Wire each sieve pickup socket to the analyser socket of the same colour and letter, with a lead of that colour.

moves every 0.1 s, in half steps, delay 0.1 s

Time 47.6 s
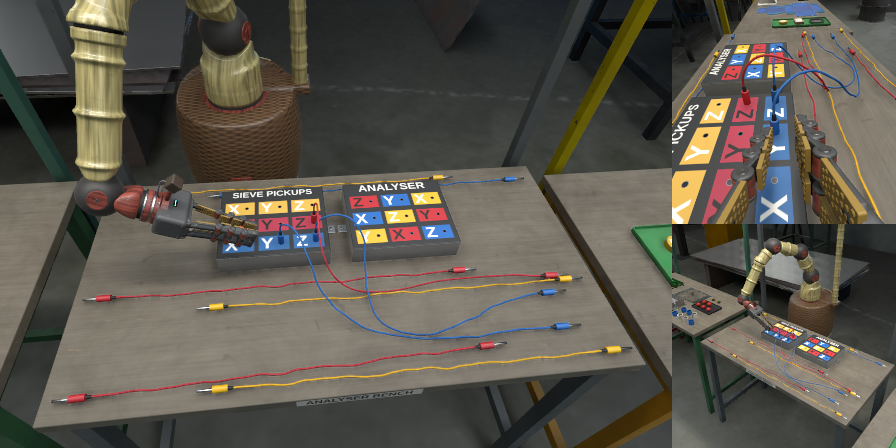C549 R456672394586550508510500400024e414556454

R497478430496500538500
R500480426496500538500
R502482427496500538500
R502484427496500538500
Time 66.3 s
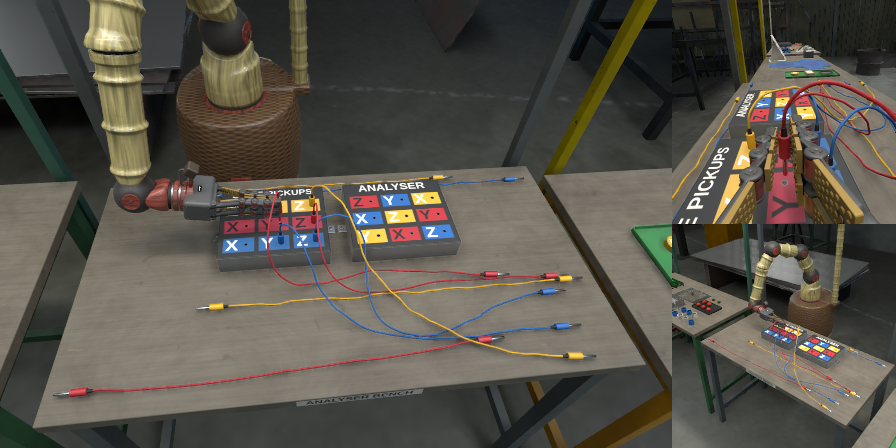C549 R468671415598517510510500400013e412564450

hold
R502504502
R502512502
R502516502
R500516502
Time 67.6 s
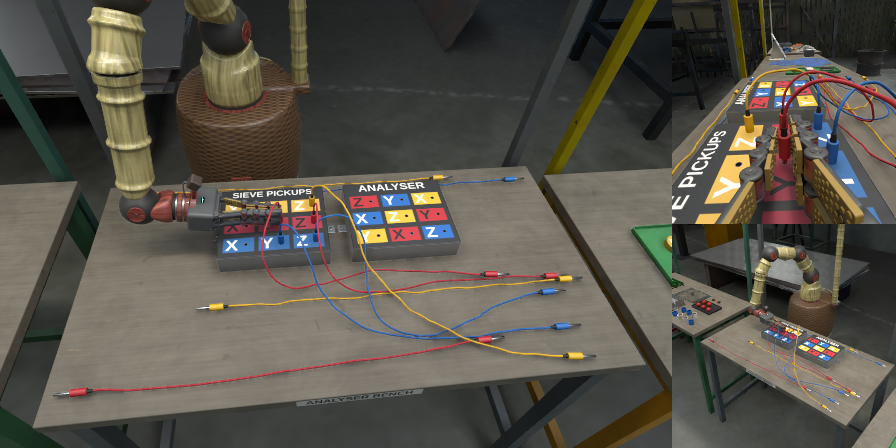C549 R468679416598516510510499401013e411572445

R502518500
R502516500
R502516500
hold
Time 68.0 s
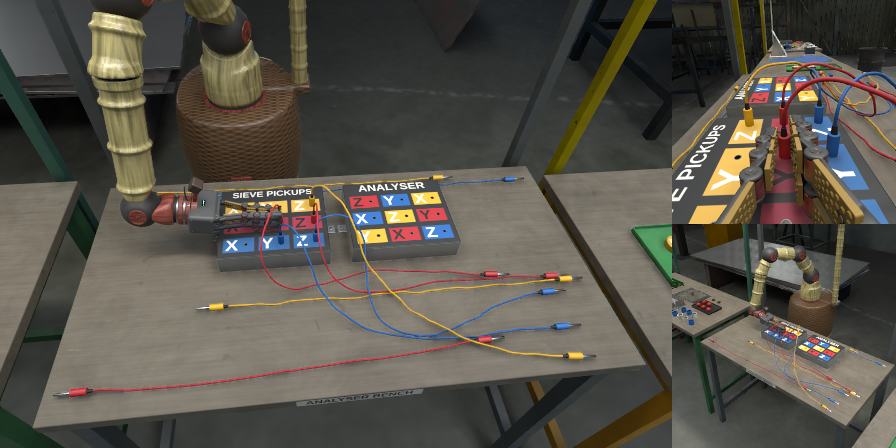C549 R468682416598517510510499401013e410573444

R502516500500502508500
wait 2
R502508500501502504500
R502500500500502502511
R502498500
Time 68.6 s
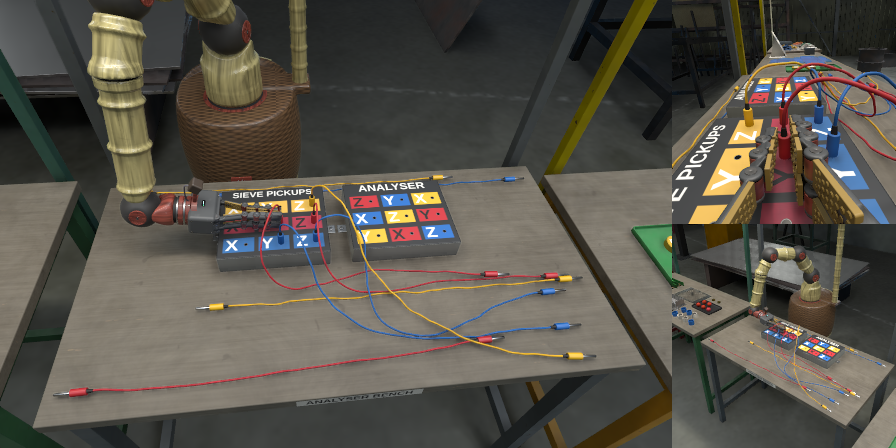C549 R468682416598516510510500401013e410573444

hold
R502498500500500502500
hold
hold
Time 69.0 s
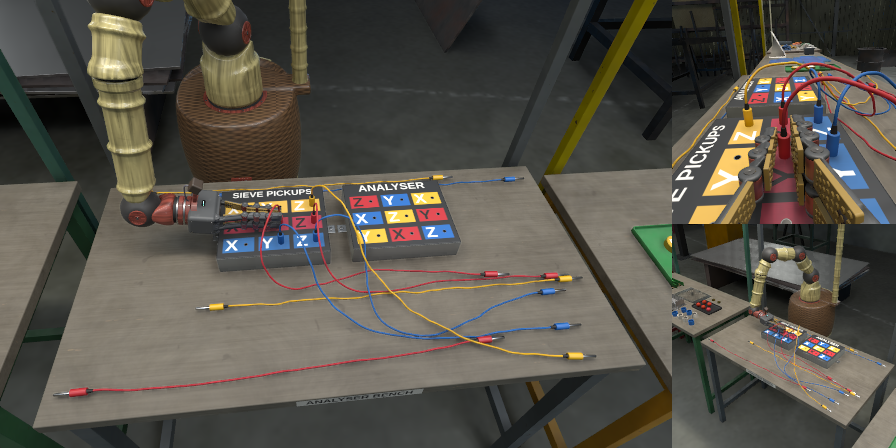C549 R468682415598516510510500401020e410573445

R497494503
R483492502499500504500
R466486498498500508500
R454476496498500518500
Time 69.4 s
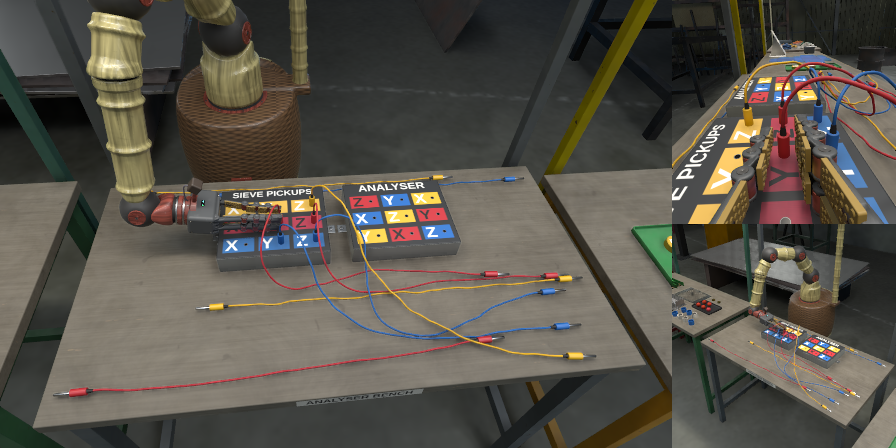C549 R467682415598518510510500401024e410572445

R454466496496500528500
R459460491497500534500
R467464482496500536500
R474470472496500538500
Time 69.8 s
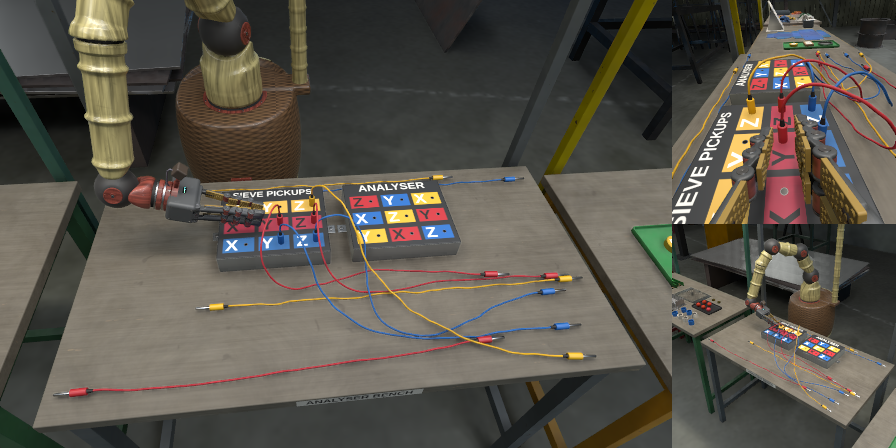C549 R457676414593535509510500400024e409559455

R481474465498498538500
R486476462498498538500
R489478459496500538500
R491480459496500538500
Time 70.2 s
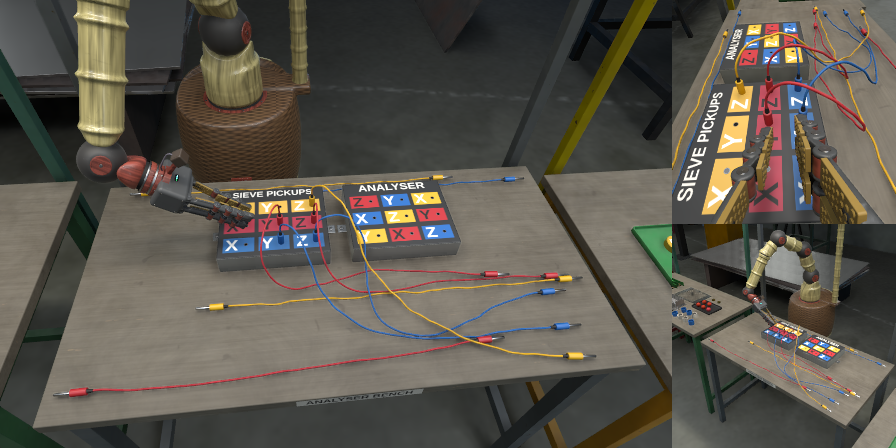C549 R453671407580559508510500401024e415547463

R492482455496500538500
R492486455496500538500
R492488455494500536500
R493490456494500536500
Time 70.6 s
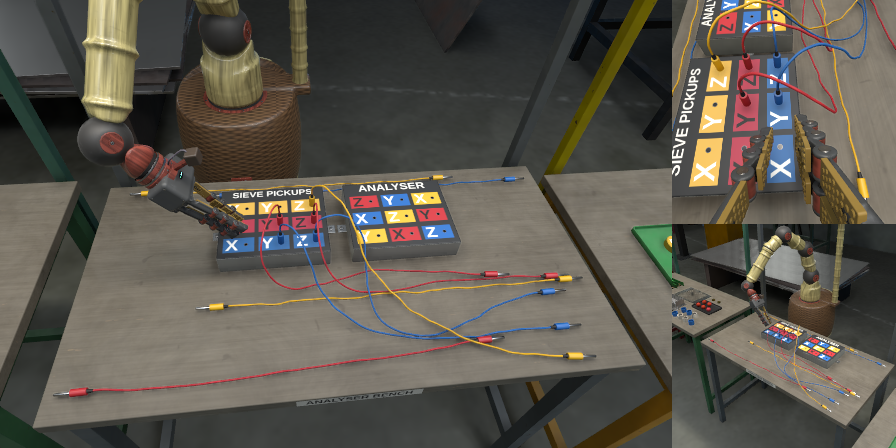C549 R450668397560579507510500401024e422541468

R493494456496500538500
R493498456496500538500
R493502457496500538500
R493506457496500538500
